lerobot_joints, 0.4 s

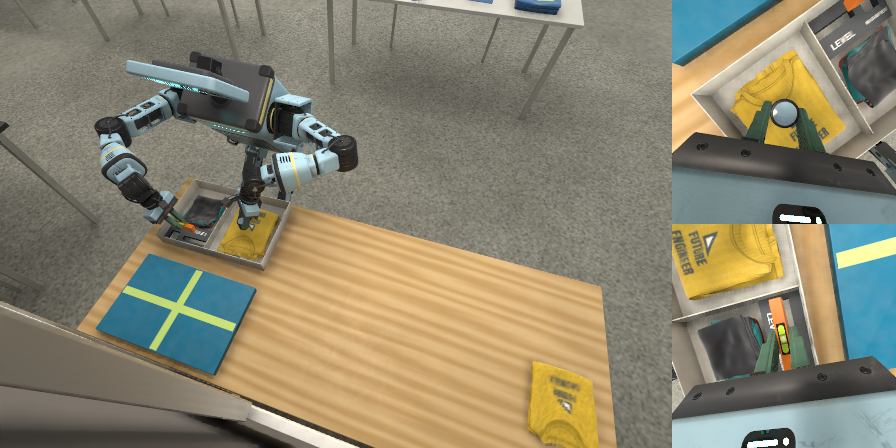R joints 133 17 -94 75 113 -72 -35, 588 6 119, -1 39 -92, 100 1 -1, 15. L joints 151 60 -110 119 99 -63 13, 509 223 125, 29 -30 -91, -71 -70 0, 35. Torso joints 311. Base. Camera 1015 780 1136, -50 -19 -84, -33 94 -2
{"right_j1.pos": 133.4, "right_j2.pos": 16.8, "right_j3.pos": -94.3, "right_j4.pos": 75.0, "right_j5.pos": 112.7, "right_j6.pos": -72.4, "right_j7.pos": -34.7, "right_grip.pos": 14, "left_j1.pos": 150.9, "left_j2.pos": 59.5, "left_j3.pos": -110.2, "left_j4.pos": 119.0, "left_j5.pos": 98.8, "left_j6.pos": -63.0, "left_j7.pos": 12.5, "left_grip.pos": 32, "t1.pos": 310.7, "forward.pos": 0.0, "left.pos": 0.0, "turn_left.pos": 0.0}

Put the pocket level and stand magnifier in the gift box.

{"right_j1.pos": 129.6, "right_j2.pos": 14.8, "right_j3.pos": -95.0, "right_j4.pos": 73.4, "right_j5.pos": 109.8, "right_j6.pos": -69.7, "right_j7.pos": -35.9, "right_grip.pos": 9, "left_j1.pos": 150.9, "left_j2.pos": 59.5, "left_j3.pos": -110.2, "left_j4.pos": 119.0, "left_j5.pos": 98.8, "left_j6.pos": -63.0, "left_j7.pos": 12.5, "left_grip.pos": 26, "t1.pos": 310.7, "forward.pos": -0.1, "left.pos": -0.1, "turn_left.pos": 0.0}
